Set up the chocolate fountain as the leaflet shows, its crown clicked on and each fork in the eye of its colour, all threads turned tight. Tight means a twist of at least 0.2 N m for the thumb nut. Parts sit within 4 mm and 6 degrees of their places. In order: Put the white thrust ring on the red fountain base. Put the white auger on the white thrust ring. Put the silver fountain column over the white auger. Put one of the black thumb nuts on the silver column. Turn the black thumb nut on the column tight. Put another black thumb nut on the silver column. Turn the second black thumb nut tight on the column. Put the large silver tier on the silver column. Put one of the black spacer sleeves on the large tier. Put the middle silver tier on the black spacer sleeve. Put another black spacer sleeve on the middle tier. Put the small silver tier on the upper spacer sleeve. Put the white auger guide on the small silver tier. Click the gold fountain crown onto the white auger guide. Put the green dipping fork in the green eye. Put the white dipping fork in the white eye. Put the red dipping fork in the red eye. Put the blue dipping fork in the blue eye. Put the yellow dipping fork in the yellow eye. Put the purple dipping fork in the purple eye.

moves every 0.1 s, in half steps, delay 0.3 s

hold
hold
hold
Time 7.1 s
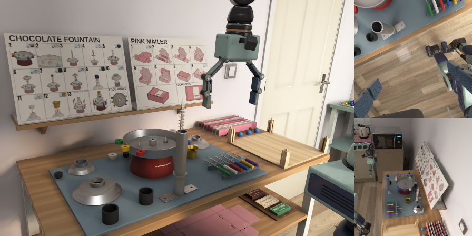C517 R537545437500600499590500543138e622453430

hold
Re500500511
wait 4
B500502500
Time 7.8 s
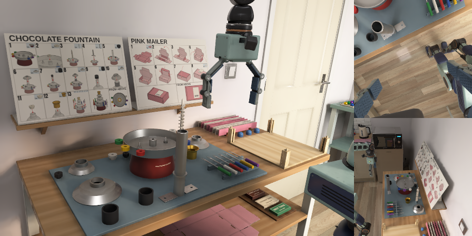C517 R537545437500600499590500543138e622453431

B500506500
B501511500
B501516500
B501520500
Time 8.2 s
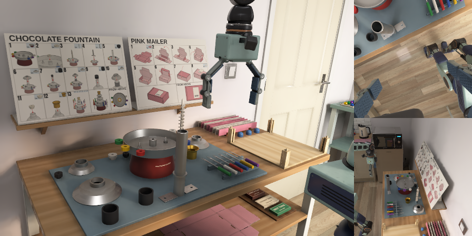C517 R537545437500600499590500543138e622453431

B501523499
B501526499
B501529500
B502531500
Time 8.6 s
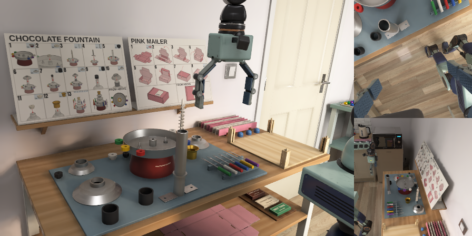C517 R530545434500600499590500543138e614453428

B502533500
B502536499
B502537499
B502538499
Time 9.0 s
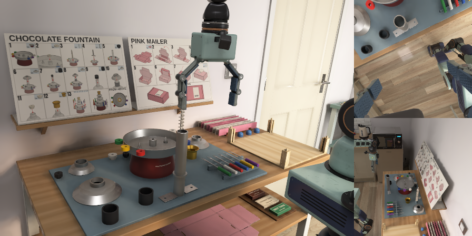C517 R520545430500600499590500543138e605453424

B502538500
B502538500
B502537500
B502536499
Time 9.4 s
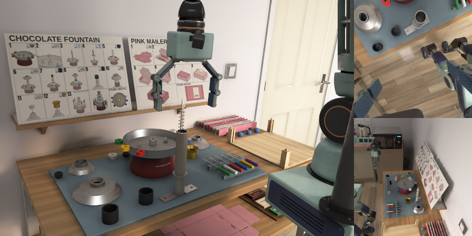C517 R503545424500600499590500543138e586453417

B502534499
B501533499
B501530500
B501527500
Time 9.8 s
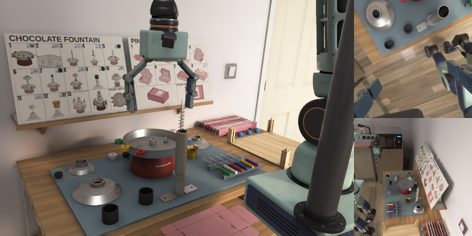C517 R490545418500600499590500543138e575453412

B502524500
B501520500
B501516500
B501513500
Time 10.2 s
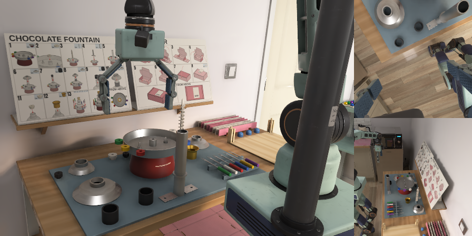C517 R478545413500600499590500543138e562453407

B501509500
hold
hold
hold
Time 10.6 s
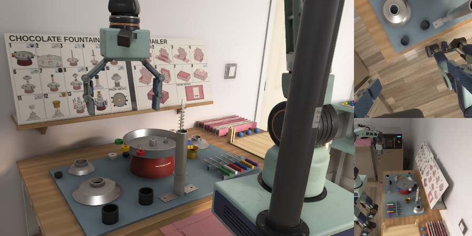C517 R471545411500600499590500543138e555453405

hold
hold
R500506517502502501460
R501512541504506501460
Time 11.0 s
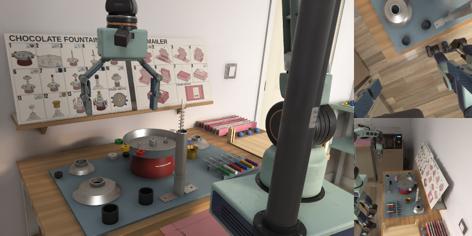C517 R470545410500600499590500543138e555453404

R502524574506510502460
R502532601507512503460
R504536619509512504460
R504536624509512504460
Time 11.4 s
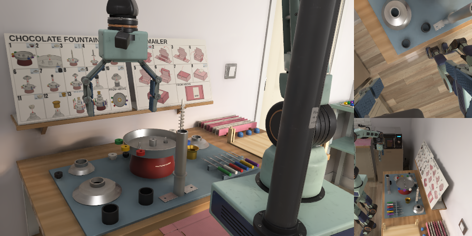C517 R470547416500600501592500540121e554454406

R506534626509512504460
R505534628507510503472
R507534629507508503500
R507532627507508503500
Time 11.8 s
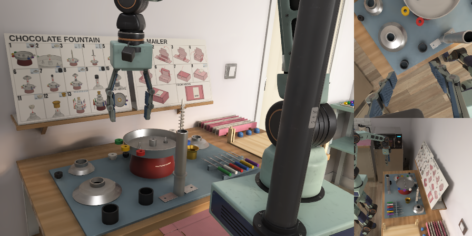C517 R471555442498600507595500532064e552455415

R509530628507508503500
R509530628506506502500e490530571
R509530628506506502500
R509532628506506502500
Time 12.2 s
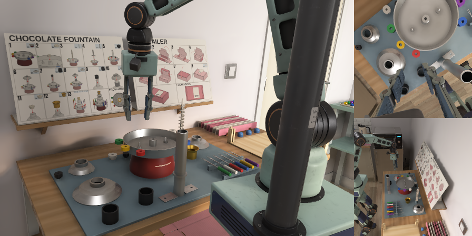C517 R473562469497599511597500525043e548460429

R511536624506506500500
R515540623506506500500
R520546623507508503500
R524550618509508504500
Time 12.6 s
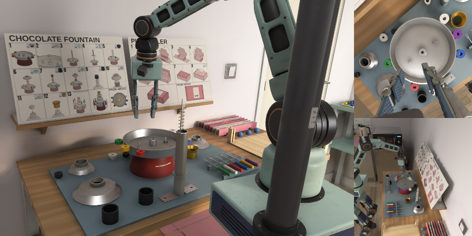C517 R475569496497599514598500521043e546468444

R526560612510510502500
R528566607510512502500
R535578599512512502500e498552551
R539584588512512502500e497552546
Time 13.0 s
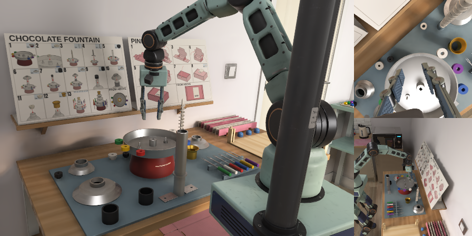C517 R479578519497598518599500516043e544476454

R533586570510512502500e491552540
R519582556508510501500e487552534
R507562537506504500500
R501540520
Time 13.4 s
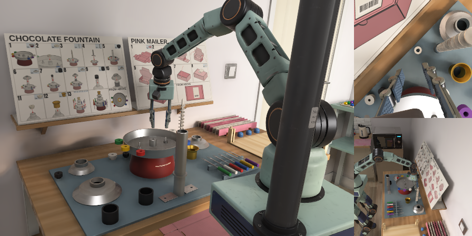C517 R488597542498597525600500506043e542491468

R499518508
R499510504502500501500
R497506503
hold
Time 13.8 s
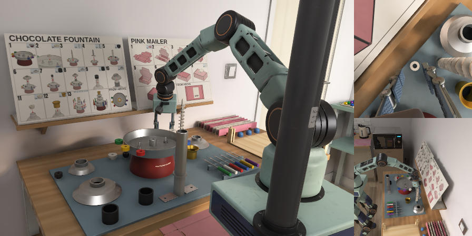C517 R490609549499596528600500503043e540497471

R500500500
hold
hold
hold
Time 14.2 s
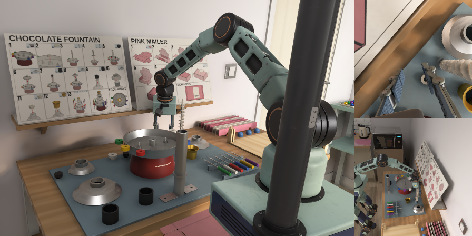C517 R489610549499596529600500503043e540498472

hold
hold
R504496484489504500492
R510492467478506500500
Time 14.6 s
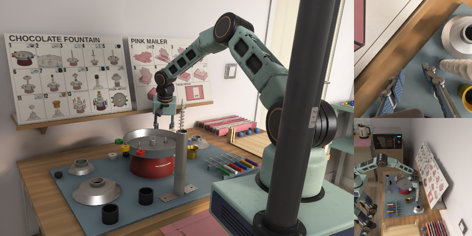C517 R490610549499596529600500503043e540498472

R520492454472506500500
R527494446470506499500
R523496455477506500500
R517500472483506500500
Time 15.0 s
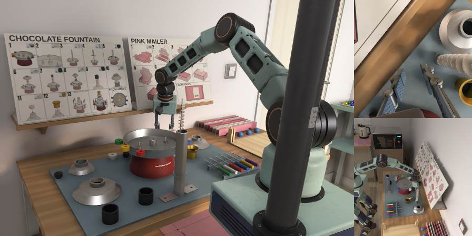C517 R491609546500598522600500501035e542498472

R512502485489504500500
R507502492494502500500
hold
R501498498
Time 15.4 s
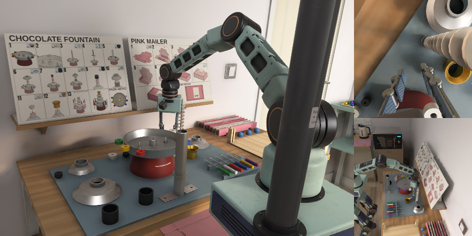C517 R495608537500600505600500496035e546498474

hold
hold
hold
R508504497
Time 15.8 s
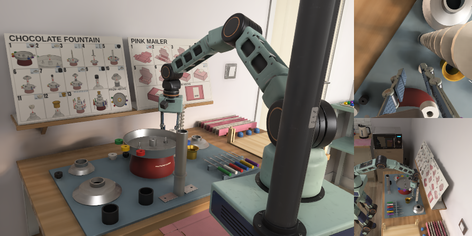C517 R496608536500600502600500496035e547498474

R518510492499498502500
R521510491
R515506493
R509504493
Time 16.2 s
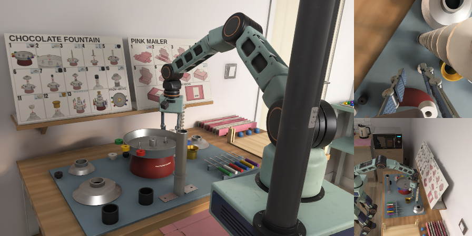C517 R497609535500600502600500496035e547498474

R506504496
R504502500
hold
hold
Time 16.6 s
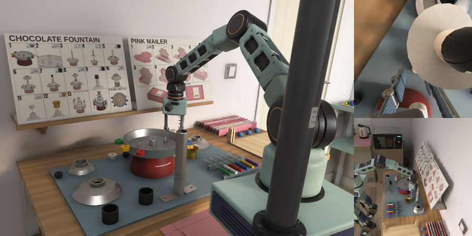C517 R500610533499600502600501496035e550496473

R500500500
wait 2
R488500504
R473500509
R459498512498498499500
R453494512496494499500
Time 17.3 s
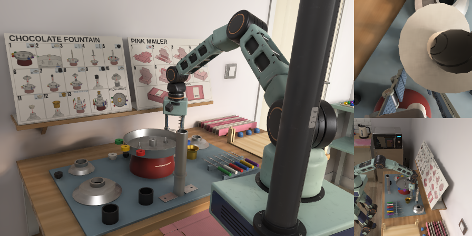C517 R501610533499600502600501496035e549497474

R462484505492486499500
R477482493489478500500
R489492489489480500500e500524511
R493504491492486499500
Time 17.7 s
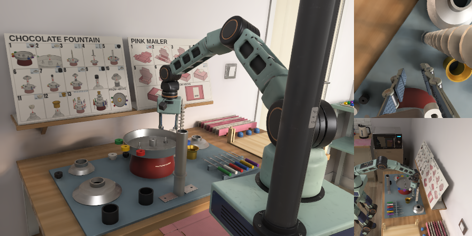C517 R492609536500600499600500500035e543503476

R498508495494490500500
R499504497
R500502500500498500500
hold
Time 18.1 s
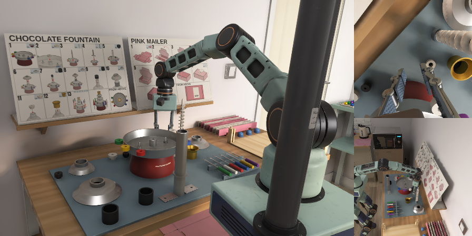C517 R489608534501600492599500513035e543507477

R500500500
hold
hold
hold
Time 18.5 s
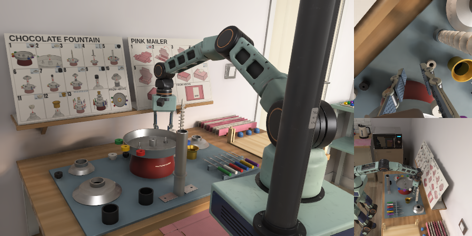C517 R489609534501600492599500515035e543507478

R514502497
R530504494500498500500
R545506494
R547506494
R539506493
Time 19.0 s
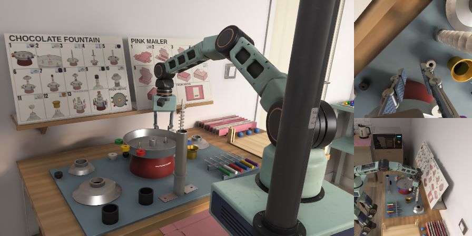C517 R490609534501600492599500515035e544507477

R526504495
R516504497
R509502499
R504500500
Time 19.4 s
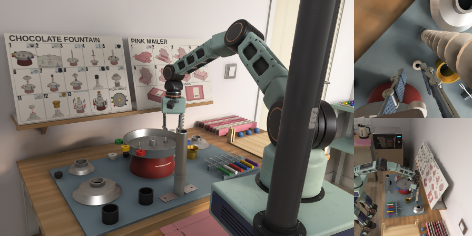C517 R499610532501600492599501516035e550502477

hold
hold
R501512498
R501524498
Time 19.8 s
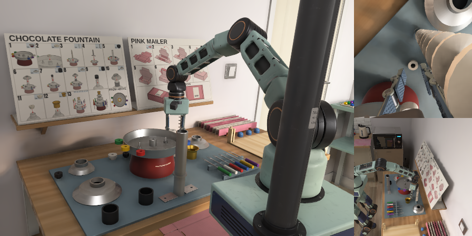C517 R502610532501600492599501516035e551501477

R501534498
R501534498
R501528498
R501518498
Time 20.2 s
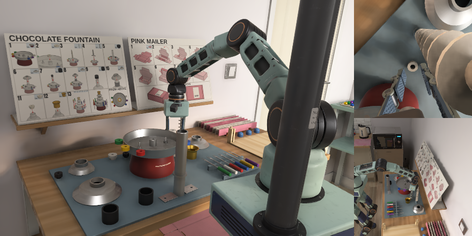C517 R502615531501600492599500516035e551503478

R500512500
R498506499
R498502499
hold
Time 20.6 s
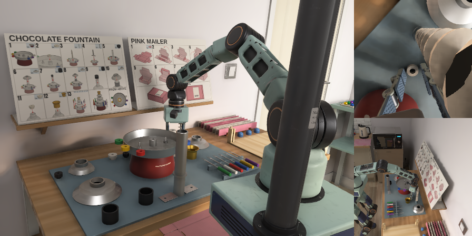C517 R502619531501600492599500516035e551505478

R500500500500502500464
hold
R500500500500500500500
hold
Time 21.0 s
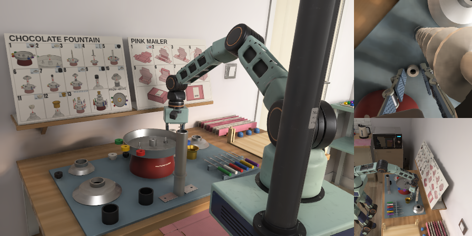C517 R502620531501600492599500515035e550505479

hold
hold
hold
hold
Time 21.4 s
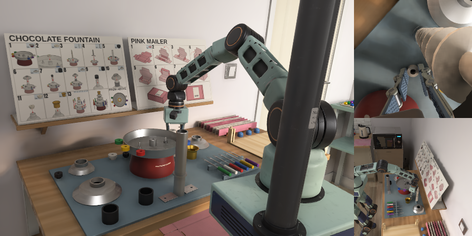C517 R502620531501600492599500515024e550505479

R490490505
R477478510
R459462519
R451448522
R460432521500494500500
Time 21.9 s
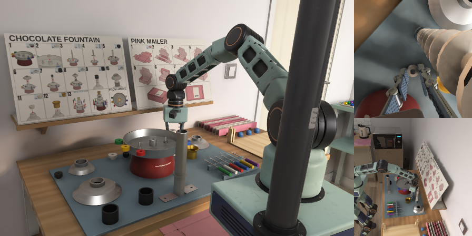C517 R501618532501600492599501515024e550506478

R478420517500488500500
R496400505500480500500e507470488
R505390487500472500500
R499406459500468500500
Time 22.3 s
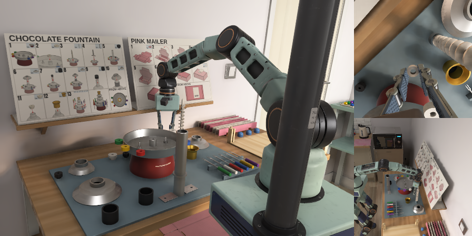C517 R492604537501600492598500519024e543506477

R481434431500470500500
R466460408499472497500
R461474393498474499500
R466482391498478499500
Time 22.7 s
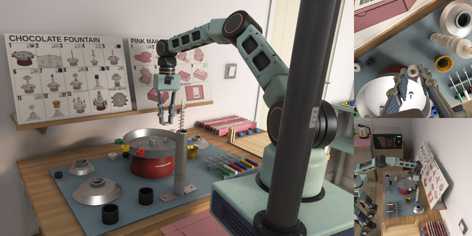C517 R491585531502600493593501538024e546497473

R473486396498482499500
R480510422498488499500e504476478
R488532453497492501500
R495538479
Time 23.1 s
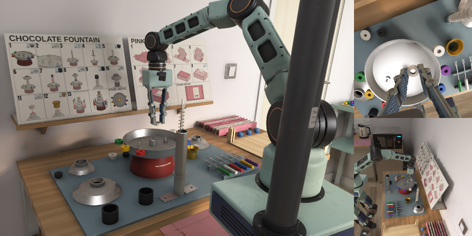C517 R484579509504600494584500554024e547483463

R498528493
R499518497500500500500
R500510500
R502504501
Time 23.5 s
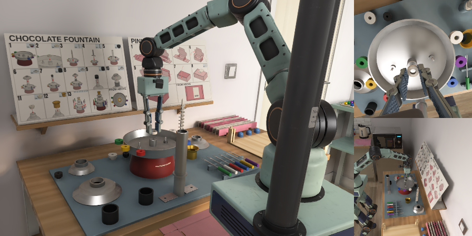C517 R481586499504600493581501558024e547481461

R502502501
hold
R499500502
hold
